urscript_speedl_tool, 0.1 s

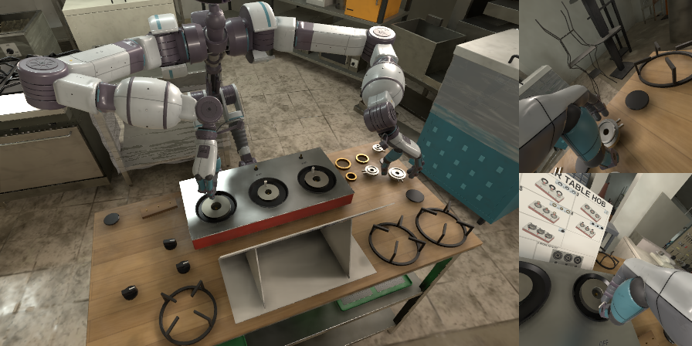R -167 710 640, 0 99 -11, -19 -10 -98, 0, tips 20 47 153, 24 69 155, 9 56 79. L 496 790 800, 0 100 0, -100 0 8, 73, tips 22 -11 153, 34 -104 154, 9 -105 154. Base. Camera 817, -2 70 71, 100 2 0

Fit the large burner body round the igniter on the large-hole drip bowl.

speedl(in_tool([0.000, 0.003, -0.035, 0.00, 0.00, 0.00]), a=5) # right
rq_move(255) # right
set_thumb([0.000, 0.000, 0.000]) # right
set_index([0.000, 0.000, 0.000]) # right
set_middle([0.000, 0.000, 0.000]) # right
speedl(in_tool([0.000, 0.000, 0.000, 0.00, 0.00, 0.00]), a=5) # left
rq_move(98) # left
set_thumb([0.000, 0.000, 0.000]) # left
set_index([0.000, 0.000, 0.000]) # left
set_middle([0.000, 0.000, 0.000]) # left
set_base([0.000, 0.000, 0.00])
